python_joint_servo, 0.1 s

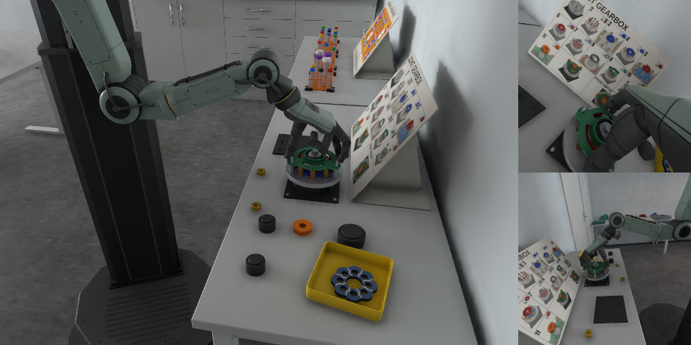R joints -70 6 104 2 -72 0, 240 516 96, -2 2 -100, 33 94 1, 111, tips 19 -9 149, 31 120 151, 8 121 150, -14 51 67. Torso joints 730. Base. Camera 1046 167 603, -81 20 -54, 25 97 -2
arm.servo_j([-1.221, 0.107, 1.809, 0.028, -1.262, -0.001])
arm.gripper.move(0.111)
arm.move_thumb(0.019, -0.009, 0.149)
arm.move_index(0.031, 0.120, 0.151)
arm.move_middle(0.008, 0.121, 0.150)
arm.move_ring(-0.014, 0.051, 0.067)
torso.move(0.730)
base.move(0.000, 0.000, 0.000)

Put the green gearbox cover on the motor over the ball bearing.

arm.servo_j([-1.224, 0.117, 1.841, 0.021, -1.305, 0.001])
arm.gripper.move(0.113)
arm.move_thumb(0.019, -0.010, 0.149)
arm.move_index(0.031, 0.122, 0.151)
arm.move_middle(0.008, 0.125, 0.150)
arm.move_ring(-0.014, 0.051, 0.069)
